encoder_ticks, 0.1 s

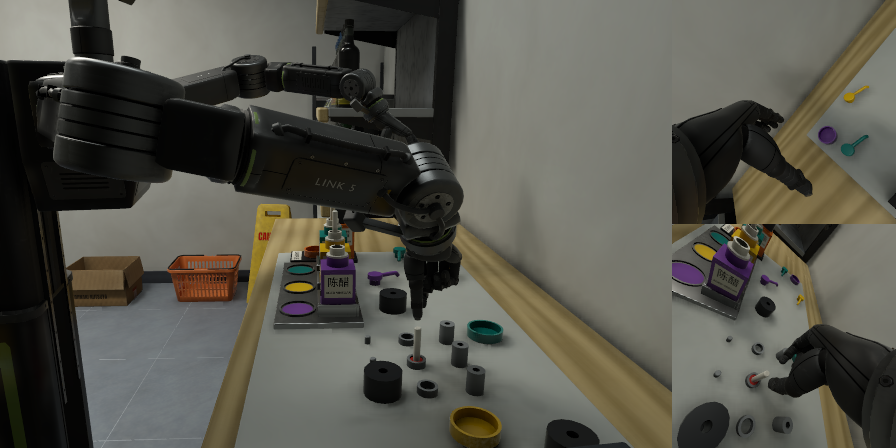R joints 92 74 -105 84 124 -55 -61, 514 -391 962, 0 0 -100, 55 84 0, 13, tips 12 21 105, 13 57 105, 5 36 62, -9 34 55, -18 33 50. L joints 110 31 -112 76 96 -48 23, 662 129 1092, 1 0 -100, -92 40 0, 81, tips 13 10 103, 18 -89 104, 3 -90 105, -11 -90 102, -24 -88 86. Torso joints 749. Base. Camera 275 -942 1217, 21 95 -24, 98 -22 0
3095,2887,854,3002,3464,1427,1356,13,12,21,105,13,57,105,5,36,62,-9,34,55,-18,33,50,3302,2403,769,2911,3136,1501,2307,81,13,10,103,18,-89,104,3,-90,105,-11,-90,102,-24,-88,86,749,0,0,2048

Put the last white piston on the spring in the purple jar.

3089,2887,853,3002,3467,1435,1351,13,12,21,105,12,58,105,5,36,62,-9,34,55,-18,33,50,3302,2403,769,2911,3136,1501,2307,81,13,10,103,18,-89,104,3,-90,105,-11,-90,102,-24,-88,86,749,0,0,2048
